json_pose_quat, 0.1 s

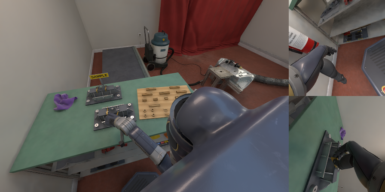R 479 -162 972, 48 -43 -76, 72 69 7, 0, tips 15 39 124, 23 53 125, 7 53 125, -10 42 56, -22 42 51. L 91 271 616, 0 0 -100, -100 0 0, 96, tips 15 12 123, 21 -106 124, 4 -106 125, -13 -107 122, -28 -104 102. Base. Head -45 48. Camera 87 -55 1605, 48 -47 -74, -70 -71 0
{"right": {"position": [0.479, -0.162, 0.972], "rotation": [0.327, 0.382, 0.858, -0.107], "gripper": 0.000, "thumb": [0.015, 0.039, 0.124], "index": [0.023, 0.053, 0.125], "middle": [0.007, 0.053, 0.125], "ring": [-0.010, 0.042, 0.056], "little": [-0.022, 0.042, 0.051]}, "left": {"position": [0.091, 0.271, 0.616], "rotation": [0.001, 0.707, -0.707, 0.001], "gripper": 0.096, "thumb": [0.015, 0.012, 0.123], "index": [0.021, -0.106, 0.124], "middle": [0.004, -0.106, 0.125], "ring": [-0.013, -0.107, 0.122], "little": [-0.028, -0.104, 0.102]}, "base": [0.000, 0.000, 0.000], "head": [-0.781, 0.836]}

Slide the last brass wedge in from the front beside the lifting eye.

{"right": {"position": [0.482, -0.162, 0.970], "rotation": [0.329, 0.388, 0.853, -0.112], "thumb": [0.016, 0.056, 0.117], "index": [0.022, 0.045, 0.122], "middle": [0.006, 0.045, 0.121], "ring": [-0.010, 0.043, 0.055], "little": [-0.021, 0.041, 0.051]}, "left": {"position": [0.091, 0.272, 0.616]}}
